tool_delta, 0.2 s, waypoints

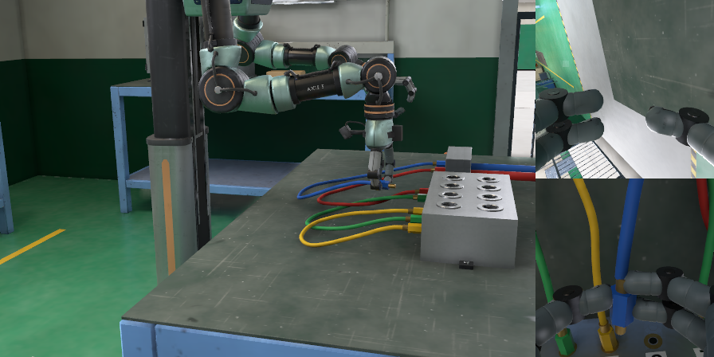R 224 350 1285, 3 100 -1, 38 0 93, 7, tips 0 -16 130, 12 6 128, -12 11 130. L 401 259 1848, 78 57 -24, -47 80 38, 28, tips 0 23 130, 12 -23 131, -12 -22 131. Base. Camera 1256, -1 24 97, 100 2 0

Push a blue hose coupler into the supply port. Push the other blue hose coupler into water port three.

R461523544500497477493t500513492i500494496m500488495 L501499500500500500501t500500500i500500500m500500500 B500499500
